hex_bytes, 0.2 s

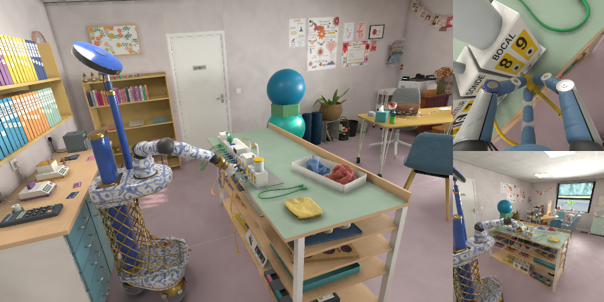R 57 748 1406, 73 68 3, -61 68 -40, 14, tips 0 -12 145, 15 8 146, -14 7 146. Base. Camera 1660, -3 36 93, 100 8 0

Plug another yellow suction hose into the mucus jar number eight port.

800800800800800800FFF800800800800800800800800800800800800
